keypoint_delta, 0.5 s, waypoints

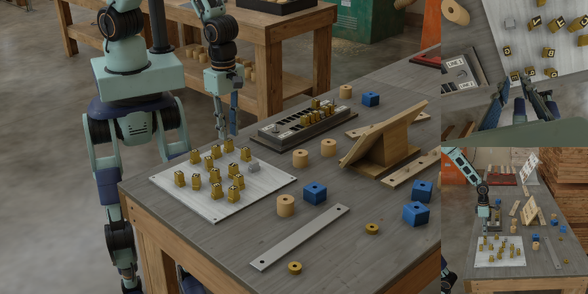R -23 636 1289, 0 100 0, -77 0 -64, 27. Base. Camera 704, -3 47 88, 100 7 0

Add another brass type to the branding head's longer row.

R501526501499500499499500500 B500500500
